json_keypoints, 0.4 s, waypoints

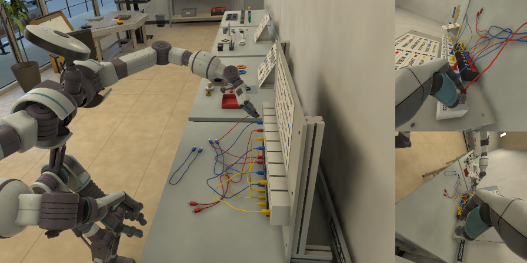R 535 -566 1143, 64 4 -76, 1 100 6, 8, tips 21 38 153, 23 79 155, 8 54 93. L 885 354 1037, 63 -2 -78, -4 100 -6, 1, tips 21 -42 153, 24 -72 155, 9 -56 78. Base. Camera 837 -1181 1830, -15 85 -50, 99 14 -6
{"right": {"points": [457.8, -570.1, 1234.2, 535.0, -579.6, 1141.8, 535.3, -551.5, 1143.4], "thumb": [21.0, 37.8, 153.5], "index": [23.2, 78.7, 155.1], "middle": [8.4, 53.9, 93.1]}, "left": {"points": [809.8, 356.9, 1130.3, 885.0, 364.6, 1036.4, 885.7, 343.2, 1037.7], "thumb": [20.5, -41.9, 152.8], "index": [24.1, -71.9, 154.7], "middle": [8.7, -55.6, 78.4]}, "base": [0.0, 0.0, 0.000]}

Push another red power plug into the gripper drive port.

{"right": {"points": [457.9, -570.3, 1234.2, 535.1, -580.0, 1141.7, 535.4, -551.5, 1143.3], "thumb": [21.1, 37.6, 153.5], "index": [23.4, 78.6, 155.0], "middle": [8.3, 54.2, 92.7]}, "left": {"points": [815.3, 358.5, 1130.7, 890.1, 366.0, 1036.7, 890.9, 346.1, 1037.9], "thumb": [22.3, -51.6, 150.0], "index": [25.2, -62.5, 151.6], "middle": [8.7, -55.3, 78.7]}, "base": [0.0, 0.1, 0.000]}
